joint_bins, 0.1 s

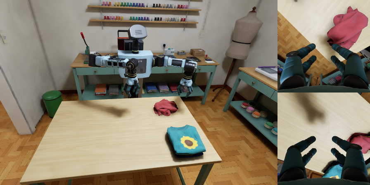R joints 113 25 -96 89 110 -94 -57, 474 -66 211, 0 0 -100, -51 86 0, 40, tips 19 -28 131, 19 28 131, -19 28 131, -19 -28 131. L joints 93 66 -77 99 94 -105 84, 469 339 183, 1 0 -100, -64 -77 0, 40, tips 19 28 131, 19 -28 132, -19 -28 131, -19 28 132. Torso joints 617. Base. Camera 1391 -154 788, -84 13 -53, 13 99 4

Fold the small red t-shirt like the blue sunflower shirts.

128 128 128 128 128 128 128 91 128 128 128 128 128 128 128 128 128 128 128 128 125 135 128 134 128 131 141 92 128 128 128 128 128 128 128 128 128 128 128 128 128 128 128 128
